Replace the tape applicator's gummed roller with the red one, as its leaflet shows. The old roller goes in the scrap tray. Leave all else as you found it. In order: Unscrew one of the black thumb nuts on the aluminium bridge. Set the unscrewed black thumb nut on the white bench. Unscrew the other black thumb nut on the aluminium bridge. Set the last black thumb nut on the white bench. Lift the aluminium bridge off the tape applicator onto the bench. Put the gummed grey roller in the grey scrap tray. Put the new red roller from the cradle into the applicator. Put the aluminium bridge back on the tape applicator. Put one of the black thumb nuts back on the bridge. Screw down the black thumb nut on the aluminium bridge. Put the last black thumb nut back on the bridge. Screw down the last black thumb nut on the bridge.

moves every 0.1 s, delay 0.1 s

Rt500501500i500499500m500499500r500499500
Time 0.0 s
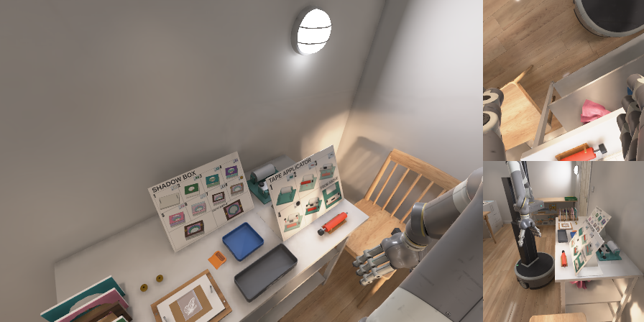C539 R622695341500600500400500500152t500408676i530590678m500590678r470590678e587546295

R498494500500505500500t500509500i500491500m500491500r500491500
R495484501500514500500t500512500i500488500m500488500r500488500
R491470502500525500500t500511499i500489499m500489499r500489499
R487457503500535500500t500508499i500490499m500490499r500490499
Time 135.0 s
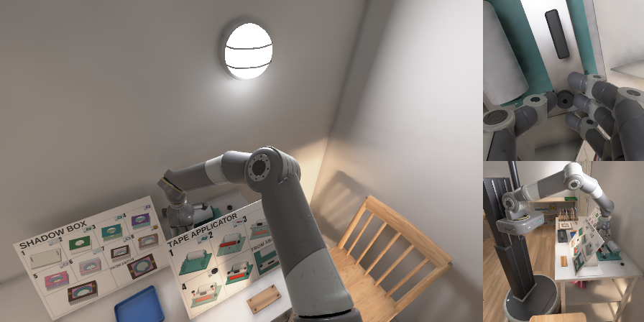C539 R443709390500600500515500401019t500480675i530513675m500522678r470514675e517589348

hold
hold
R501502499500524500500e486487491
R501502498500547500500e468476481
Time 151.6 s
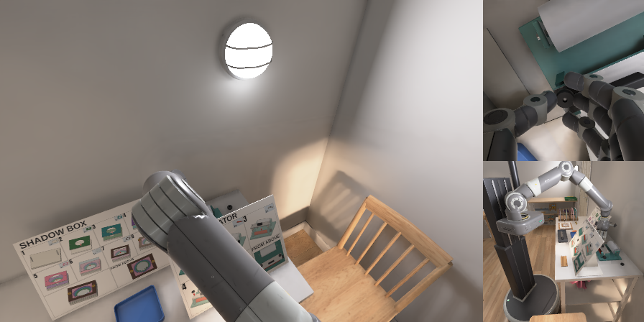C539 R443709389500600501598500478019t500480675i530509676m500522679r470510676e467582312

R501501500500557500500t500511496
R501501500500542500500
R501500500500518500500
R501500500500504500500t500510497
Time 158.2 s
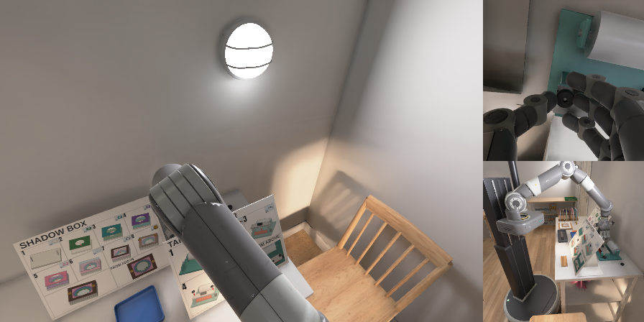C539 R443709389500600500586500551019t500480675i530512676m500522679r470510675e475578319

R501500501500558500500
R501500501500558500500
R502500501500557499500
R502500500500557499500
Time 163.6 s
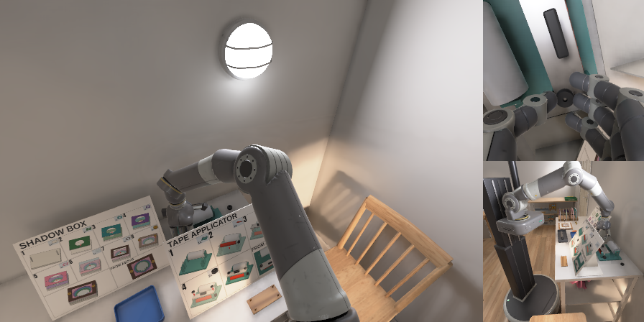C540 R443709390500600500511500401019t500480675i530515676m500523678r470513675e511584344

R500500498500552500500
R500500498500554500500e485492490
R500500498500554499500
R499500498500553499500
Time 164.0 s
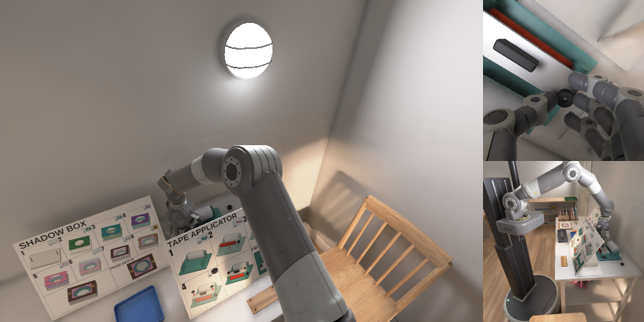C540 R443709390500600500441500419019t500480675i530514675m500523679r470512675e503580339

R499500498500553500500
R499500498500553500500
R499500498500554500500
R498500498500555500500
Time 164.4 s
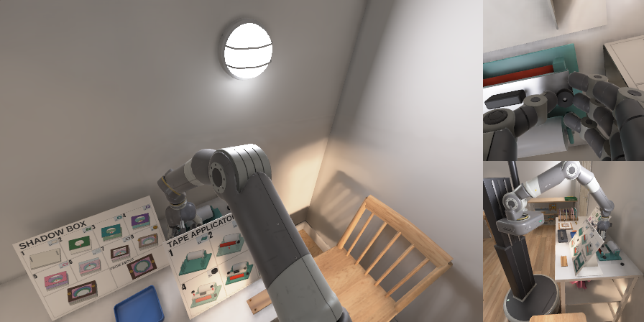C539 R444709389500600499401500487019t500480675i530514675m500522679r470512675e498577336

R498500498500555500500
R498500498501556500500
R498501499501556500500
R498500499500556500500t500512496m500487496r500499500
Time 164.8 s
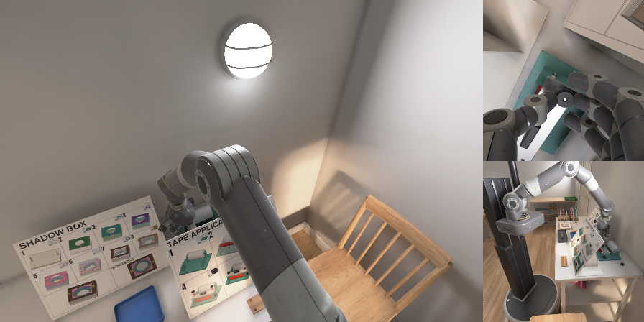C539 R444709389500600500433500574019t500480675i530514675m500523679r470512675e490575330

R498500499500555500500
R498500500500555500500
R498500500500556500500
R499500500500556500500
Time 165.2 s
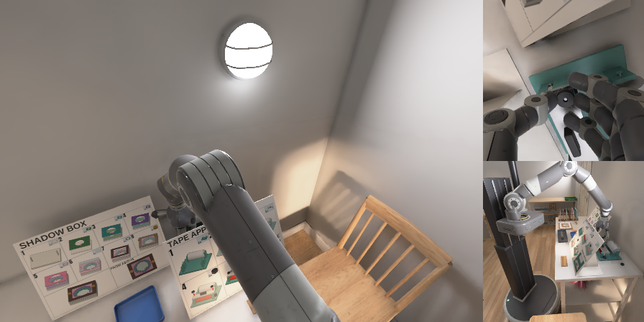C539 R443709389500600500501500600019t500481675i530514675m500523679r470511675e484576326

R499500501500555500500
R499501501501555500500i500499500m500485495
R500501501501555500500
R500500501500555500500
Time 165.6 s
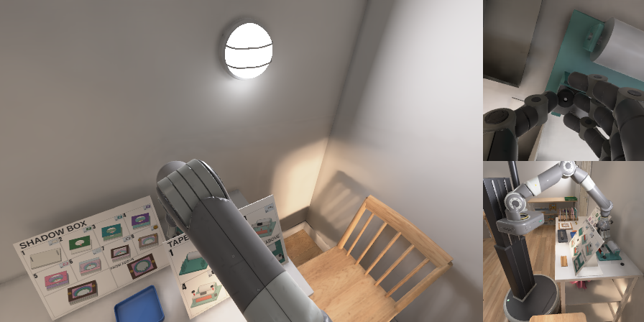C539 R443709389500600500583500556019t500481675i530514675m500523679r470511675e475578319

R501500501500556500500
R501501500500556500500
R501500500500555499500
R501500501500555499500
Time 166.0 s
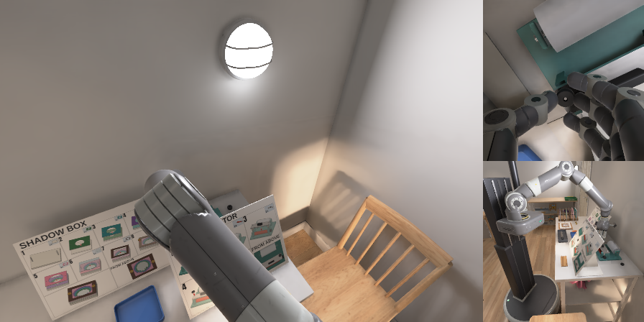C539 R443709389500600500599500484019t500481675i530513675m500523679r470511675e469580314

R502501502500556500500
R502501500500555500500
R504501501500539499500
R504502501500516499500
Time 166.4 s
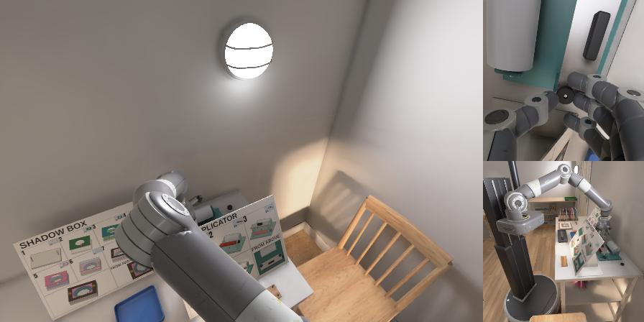C539 R442708389499600500553500416018t500481675i530513675m500522679r470511675e463586309

Ri500499500r500499500
hold
Rt500509496m500488496
R505501500t500504498m500494498
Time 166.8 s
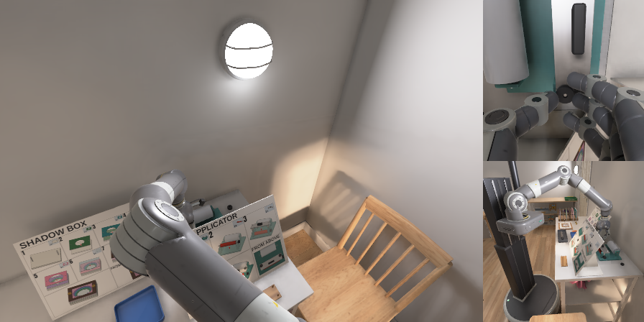C539 R442708389500600500541500409017t500481675i530513675m500522679r470511675e461587308

Rt500499500i500501500m500501500r500501500
Rt500498500i500503500m500502500r500503500
R504500501t500497500i500504500m500503500r500504500
R504493501t500497500i500505500m500504500r500505500
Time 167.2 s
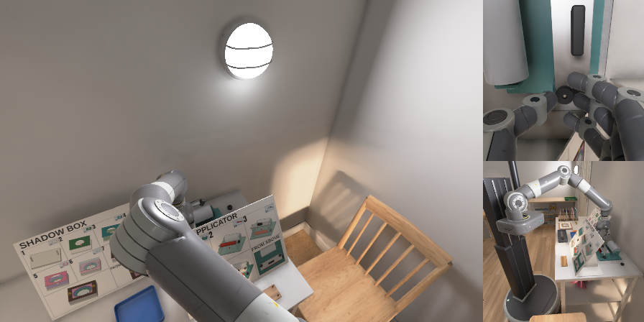C539 R443708389500600500541500409021t500479675i530514675m500524679r470512675e461587307

R503483501500498500500t500491500i500510501m500508499r500512501
R510482510500483500500i500511502m500504499r500512502
R521489524500463500500i500509502r500511502
R528496533500453500500t500497501i500506502
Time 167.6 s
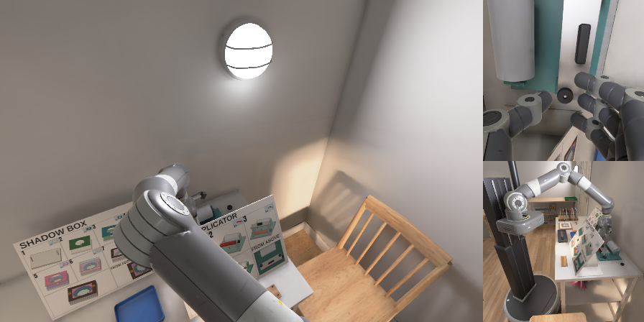C539 R446702393500600501557500418034t500472675i530524677m500529678r470523677e464583309

R529499533500452500500r500504501
R528499531500452500500
R528499532500452500500i500501500
R528500533500452500500
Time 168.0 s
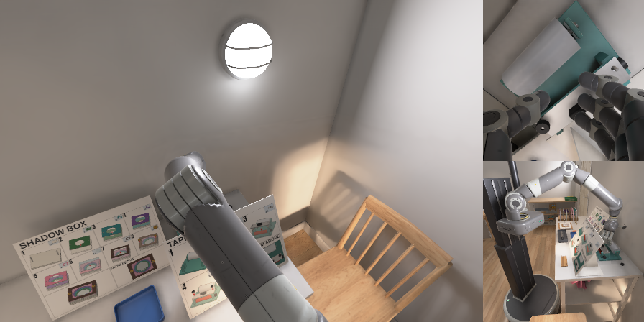C539 R459702407500600501598500479036t500470676i530528678m500529678r470528678e476582323

R528500532500452500500
R528500531500452501500
R527501531500453501500
R527502530500454500500
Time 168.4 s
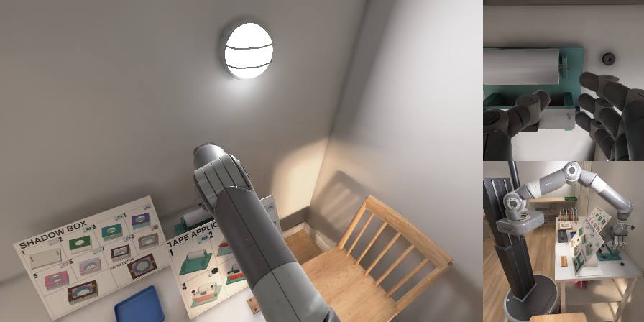C539 R472702421500600500586500550036t500470676i530528678m500529678r470528678e490585335

R524507527500454500500
R522513525500453501500
R519519521500455501500
R515523517500459500500
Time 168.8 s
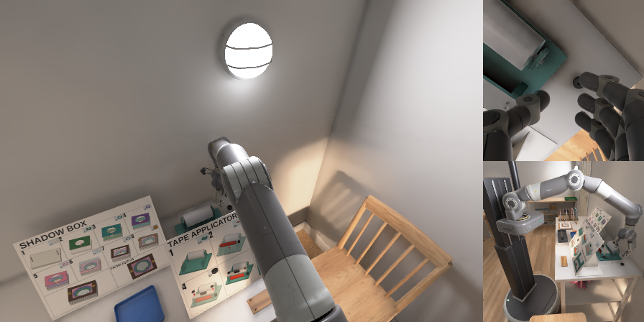C539 R482706433500600500532500595036t500470676i530528678m500529678r470528678e503594345

R509523511501467500500
R505519507501476500500
R503513504500485500500
R502507502500492500500
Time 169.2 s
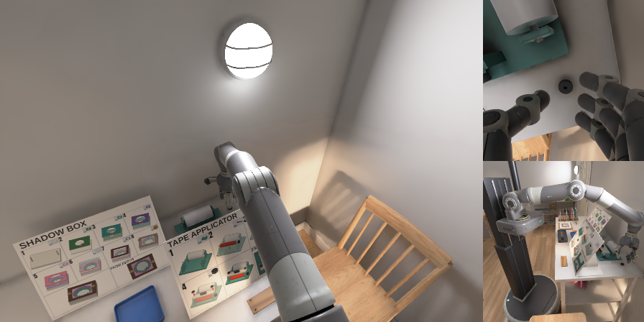C539 R486716438500600499485501599036t500470676i530528678m500529678r470528678e509607350

R500504500501496501500
hold
R500500500500500500500
hold
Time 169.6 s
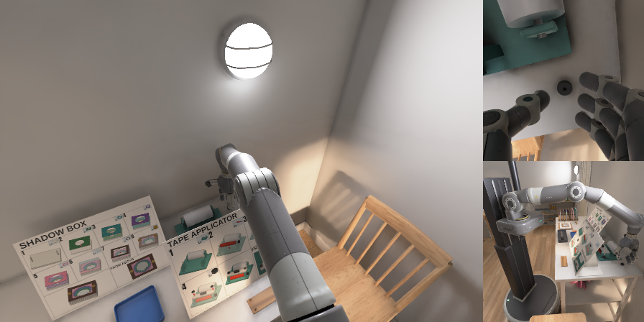C539 R486717438499600500481500598036t500470676i530528678m500529678r470528678e509607350

hold
R500501500
R501508500
R501516500
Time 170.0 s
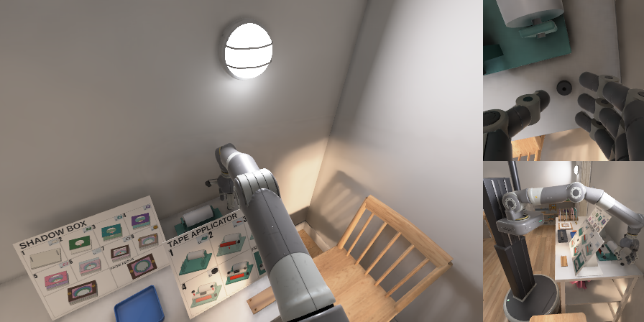C539 R486718438500600500481500598036t500470676i530528678m500529678r470528678e509609351

R501520500
R500518500
R500512500
R500507500
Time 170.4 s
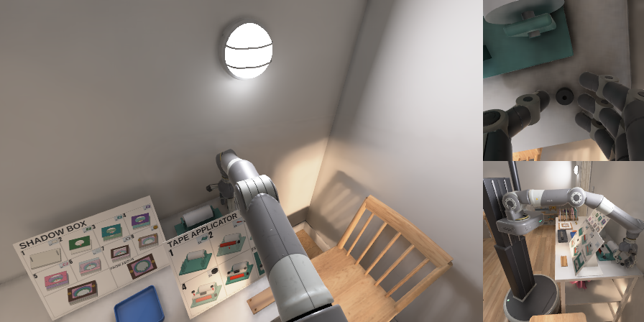C539 R486725438500600499481500598036t500470676i530528678m500529678r470528678e509614351

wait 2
Rt500499500
hold
Rt500505500i500496500m500496500r500496500
Rt500512500i500488500m500489500r500488500
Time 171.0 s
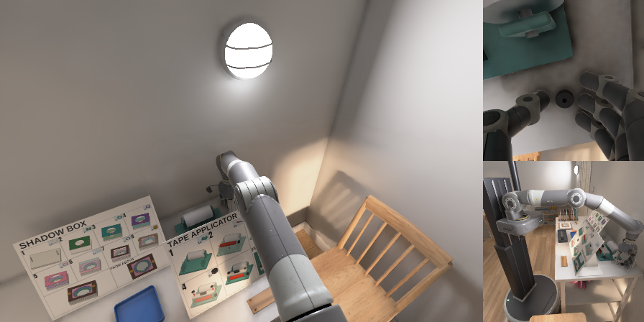C539 R486726438500600500481500598036t500470676i530528678m500529678r470528678e509615351

Rm500489500
Rt500503499i500499500m500499500r500499500
Rt500506497i500499499m500498499r500499499
Rt500511495i500498498m500494497r500498498
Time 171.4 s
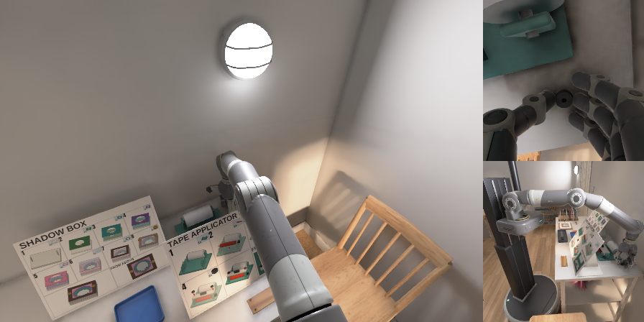C539 R486726438500600500481500598022t500477676i530519678m500523679r470519678e509615351

R500499500t500513495i500494498m500491497r500494498
R500491500500499500500
R500481499500495500500t500509497i500496499m500488497
R499471496500477500500m500487496r500498499
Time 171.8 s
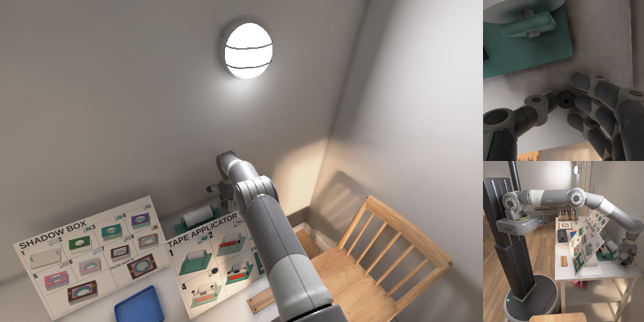C540 R486725438500600500480500598020t500482674i530516676m500525678r470516676e509614351

R498465492500459500500m500486496r500498500
R498464490500450500500
R498467488500447500500i500499500
R497472486499446499500
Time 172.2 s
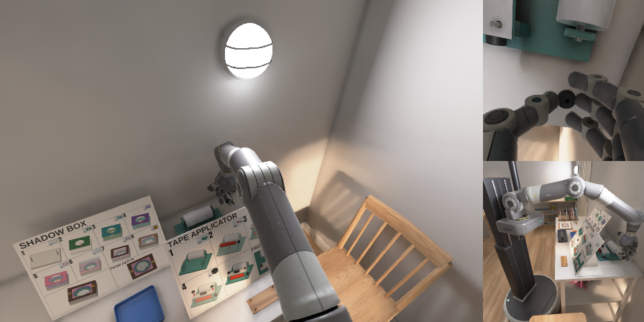C539 R486711435499600501433499574019t500482674i530514676m500525679r470514676e511599349

R496477484499446499500
R494483481499446500500
R495488479499446500500
R495493477499446500500
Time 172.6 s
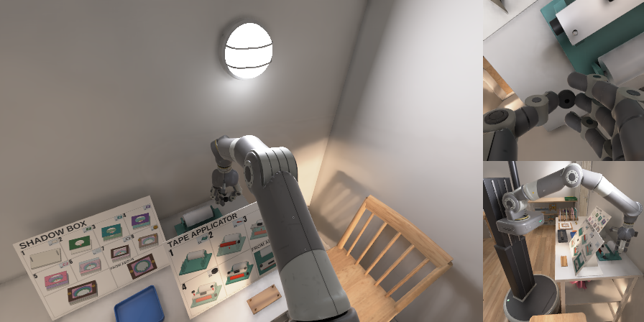C539 R484701428500600500400500500019t500482674i530513676m500525679r470513676e516586346

R493496476500446500500m500485496r500499500
R493499475500449500500
R494499477500453500500
R495500481499460500500
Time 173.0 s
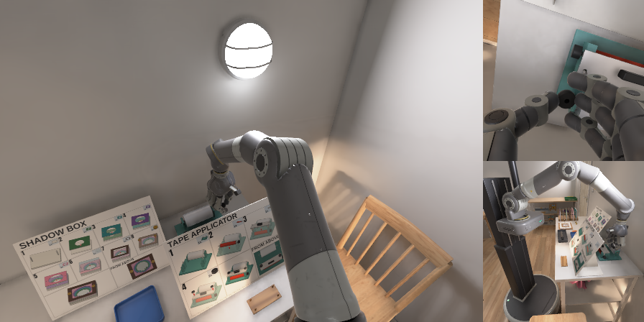C539 R480699416500600500439500421019t500482674i530513676m500525679r470513676e523576343

R496500484499468499500
R497500488500476500500
R498499491500483500500i500499500m500484495
R499500494499489500500
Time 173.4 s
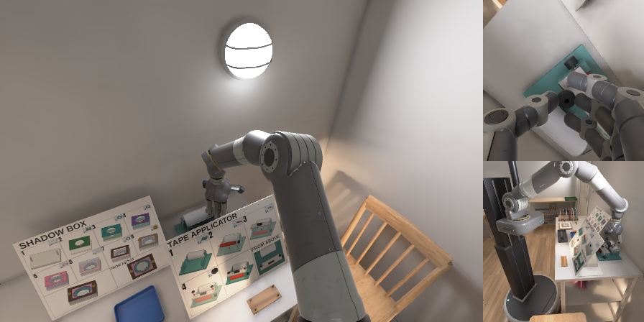C539 R479698410500600501481501402019t500482674i530513676m500525679r470512676e525573342

R499501497499493500500
hold
R500499499
R500499499500500500500
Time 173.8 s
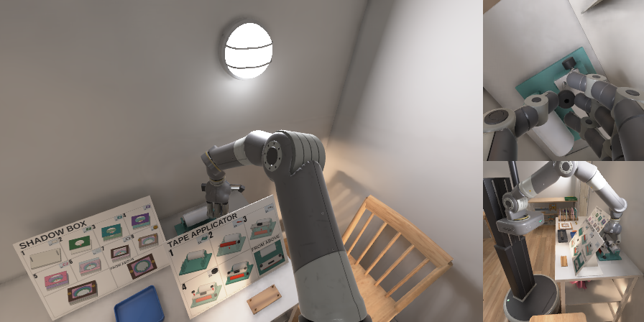C539 R478699408500600500490500401019t500482674i530512676m500524679r470512676e526574342

hold
R500501500
R501507501
R501514502
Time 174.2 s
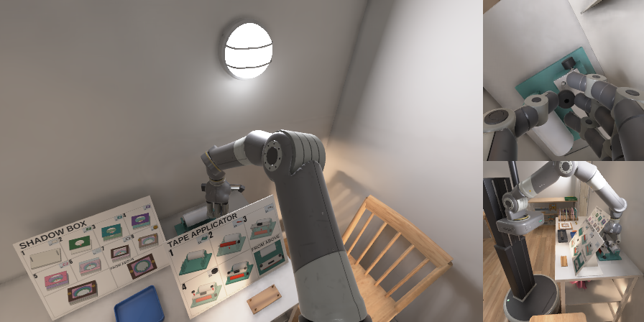C539 R478699408500600500490500401019t500482674i530512676m500524679r470512676e526574343

R500517502
R500515501
R501512500
R501509500
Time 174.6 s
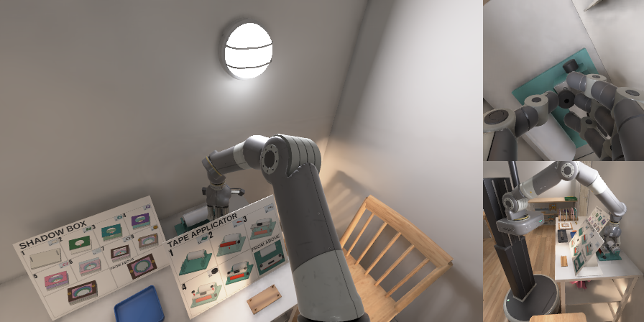C539 R478705409501600500490500401019t500482674i530512676m500524679r470512676e525578344

R500507500t500508498m500483494
R500506500
Rm500484494
hold
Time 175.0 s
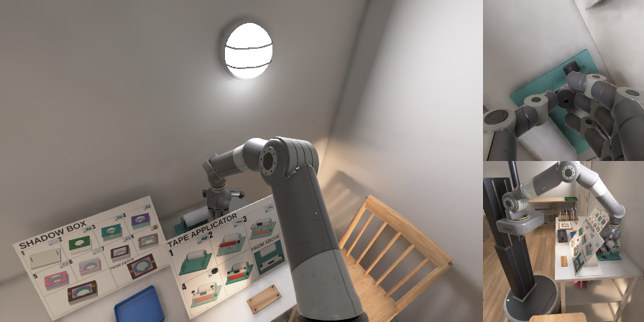C539 R479708409501600500490500401019t500480675i530512676m500523678r470512676e524580345

Rt500511497r500499500
hold
R500502500500503501500
R500502499500522501500
R500502499500543500500
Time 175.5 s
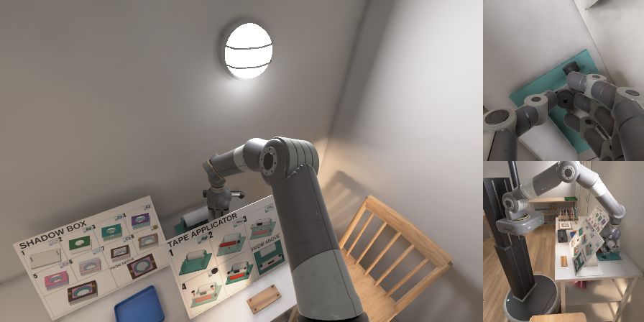C539 R479708409500600500488500401019t500480676i530512676m500523678r470512676e525580345

R499502499500551499500
R499502498500553500500
R499502498500554500500
R499502499500555500500
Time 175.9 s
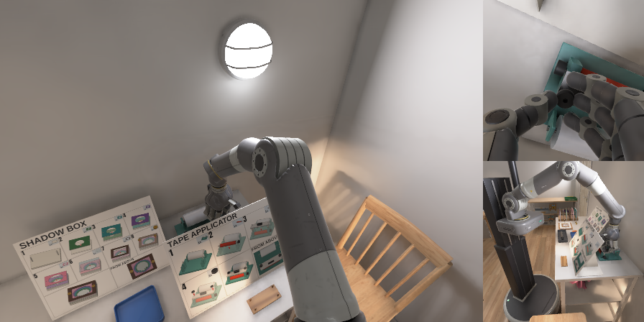C539 R479708409500600500426500433019t500480676i530512676m500523678r470512676e520577343

R498502499500556500500
R498502498500555500500
R498502499500556500500
R498502499500557501500
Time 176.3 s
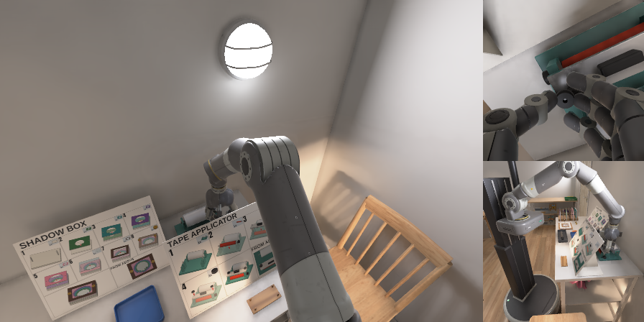C539 R479708408500600500402500521019t500480676i530512676m500523677r470512676e510575340

R498502500500558501500
R498502500499558500500
R498502500499559500500
R498502500500559500500
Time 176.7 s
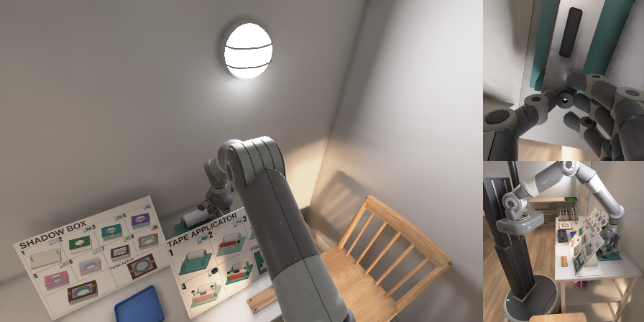C539 R479708408500600500445500584019t500480676i530512676m500523677r470512676e505575338

R499502501500558500500
R499502501500558500500
R499502501500559500500
R500502501500559500500
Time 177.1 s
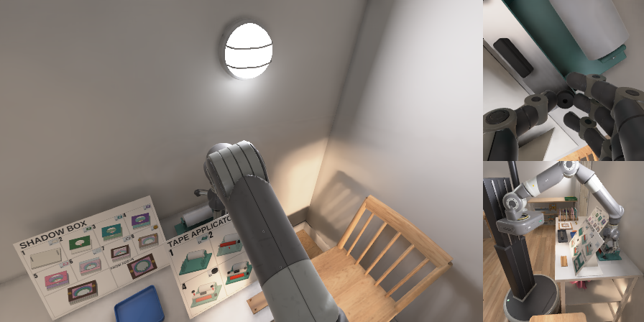C539 R478708408499600500530500595019t500480676i530512676m500523677r470512676e496576334

R500502501500558500500e475509489
R500502501500558500500
R500502501500559499500
R501502500500559499500
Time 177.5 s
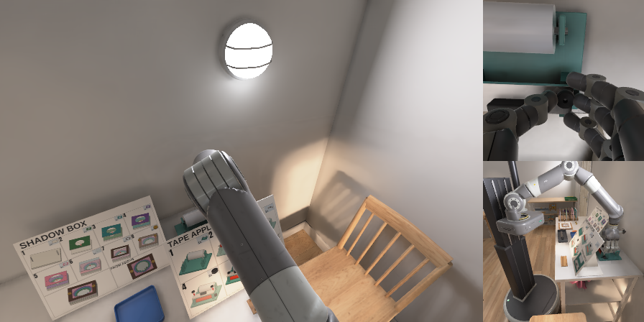C539 R478709408499600500593501536019t500480676i530512676m500523677r470512676e486580330

R501502500500558500500
R501502500500558500500
R501502500500558500500
R501501500500557500500
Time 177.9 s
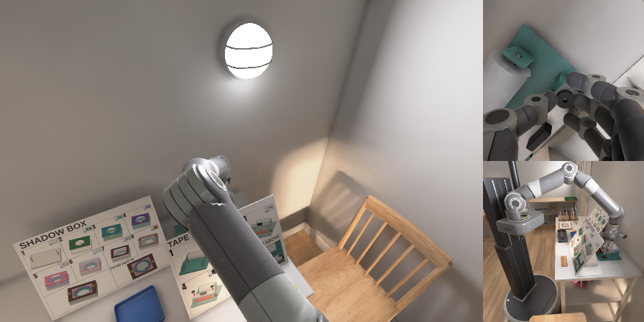C539 R478709409500600501581501441019t500480676i530512676m500523677r470512676e475587325

R501502499500547500500
R501502499500525500500
hold
R500502499499501500500
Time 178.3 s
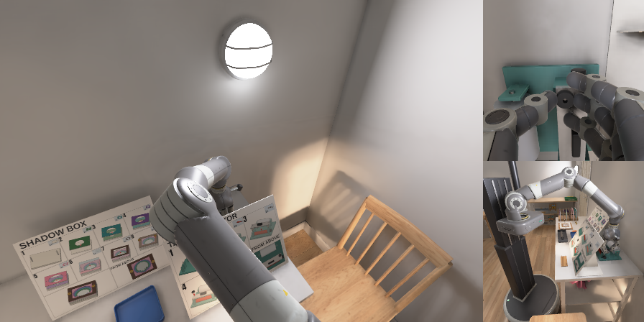C539 R478709409500600501539501408019t500480676i530512676m500522677r470512676e472590323

hold
hold
R500500499t500507498m500492498
R500499499500497500500t500501500m500498500
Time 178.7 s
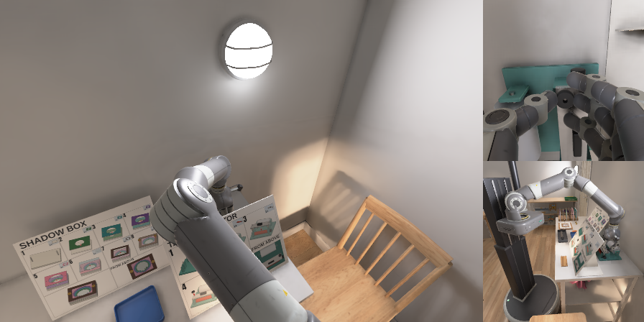C539 R478708409500600500538500408019t500480676i530512676m500523678r470512676e472590323

R500499498500477500500t500499500i500501500m500501500r500501500
R500498498500455500500t500497500i500503500m500502500r500503500
R500497499500445500500t500497499i500505500m500504499r500505500
R500497500500443500500t500494499i500508501m500507500r500509501
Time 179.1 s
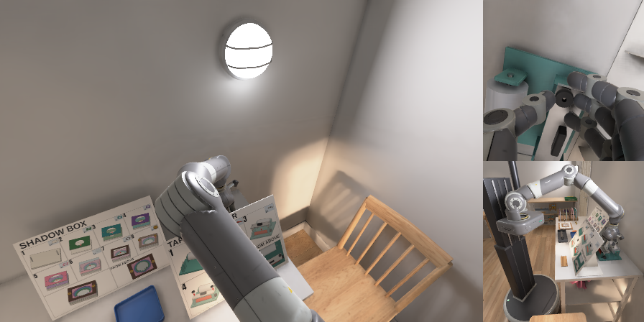C539 R478708408500600500575500434024t500477677i530514676m500524678r470513676e475587324

R500498500500442500500t500493499i500510501m500505500r500511501
R500499500500442500500t500495500i500509502m500502501r500509502
R500499499500443500500t500498500m500498501r500506502
R500499499500443500500m500497500r500503501
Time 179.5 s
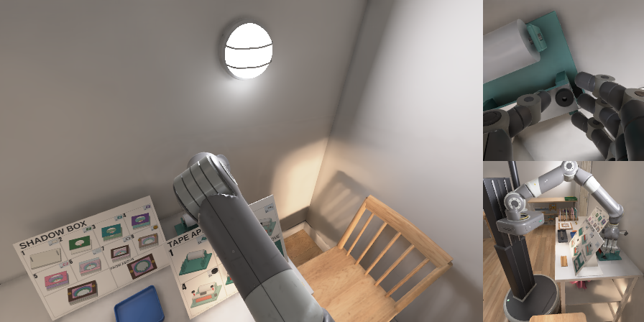C539 R478708408500600501598500518035t500471676i530524677m500529678r470524677e483580328

R501499500500443501500i500502501r500502500
R501500500499442500500
R501500500500442500500
R500500499500443500500
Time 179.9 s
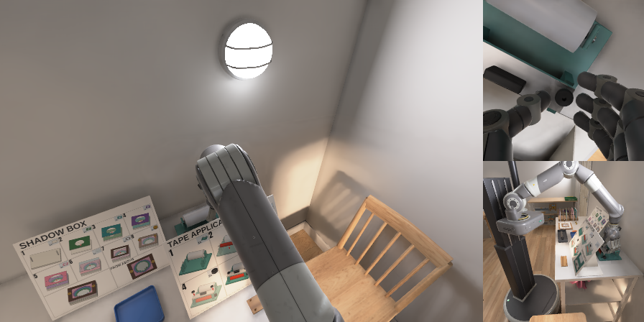C539 R478707408500600501538500593033t500471676i530526678m500527678r470526678e495576333

R501500499500443500500
R501500500500442500500
R501500501499442500500e517500508
R500500500499443500500
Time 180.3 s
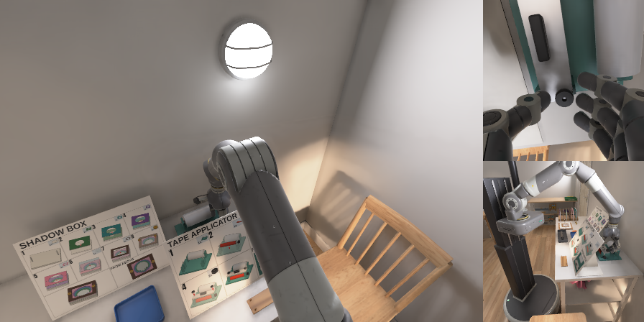C539 R479707408500600500451500587033t500471676i530526678m500527678r470526678e504575337

R500500500500443500500
R501500501500443500500
R501500501500444500500
R500502500500445500500
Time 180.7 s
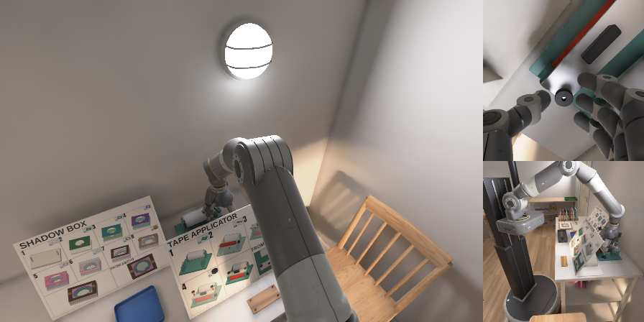C539 R479708408500600500404500528032t500471676i530526678m500527678r470526678e510575339

R499502500500445500500
R500502500500446500500
R500502501500446500500
R500502500500446500500
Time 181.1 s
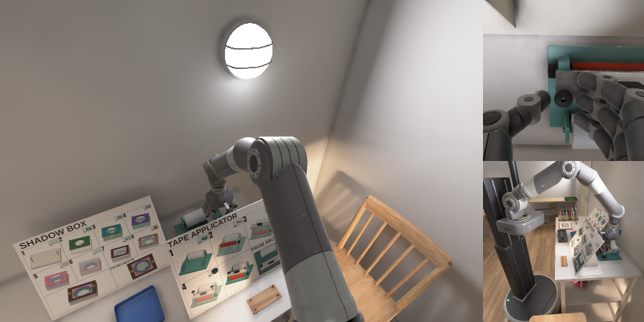C539 R479708408500600500415500447032t500471676i530526678m500527678r470526678e517576342

R499501500500460500500
R500500500500483500500
hold
R500500500500500500500
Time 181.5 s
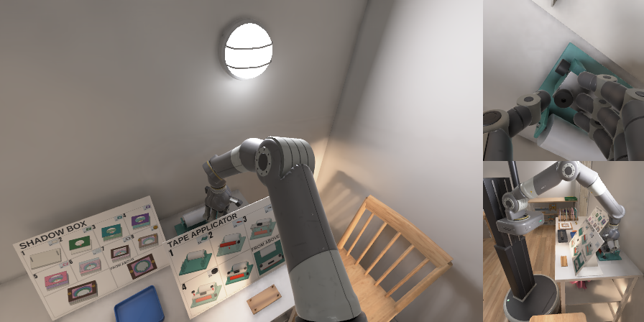C539 R479709408500600500449500414032t500471676i530526678m500527678r470526678e522578344

hold
Rt500501500i500499500
Rt500506500i500495500m500491500r500491500
Rm500490500r500490500
Ri500494500m500495500r500496500
Rt500505500i500494500m500501500r500496500
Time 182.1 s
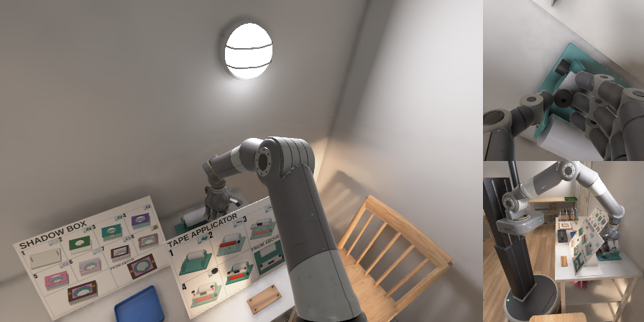C539 R478709408500600500449500414023t500475676i530522678m500521679r470519678e522578344

Rt500502499i500499499m500498499r500499500
Rt500507497i500498498m500494498r500496499
Rt500511495i500497498m500490497r500495498
Rt500514495i500495498m500489497r500494498
